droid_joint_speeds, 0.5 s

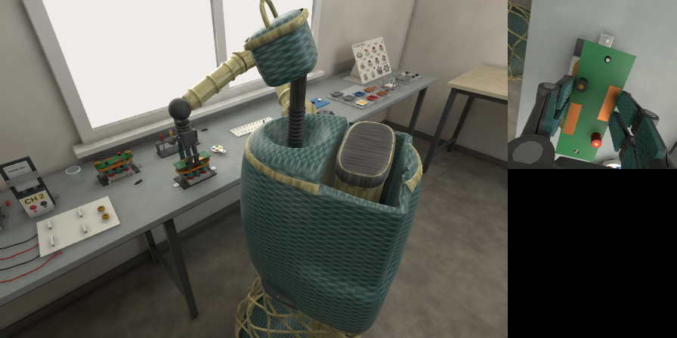R joints 131 47 52 127 108 71 3, 572 -178 955, 0 -1 -100, 91 -42 1, 57. Torso joints 565. Base. Camera -150 647 1637, 37 -73 -58, -90 -43 -3

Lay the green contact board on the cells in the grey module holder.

[-0.03, 0.00, -0.02, 0.01, -0.04, -0.03, 0.01, 0.58, 0.000, 0.000, 0.000, 0.000]
